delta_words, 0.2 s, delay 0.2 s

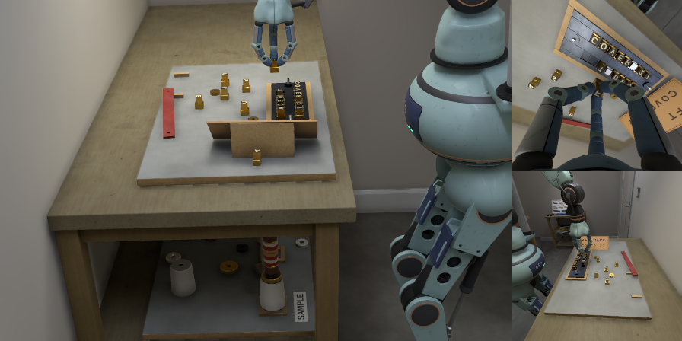R 16 593 1578, -2 100 -1, 1 -1 -100, 11, tips 0 -12 146, 12 7 147, -13 7 147. Base. Camera 722, -2 49 87, 100 4 0

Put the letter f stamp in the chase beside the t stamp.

R right 11 down 52 away 17 tipaway 0 close 11t500502499i492498497m509498496 B500500500
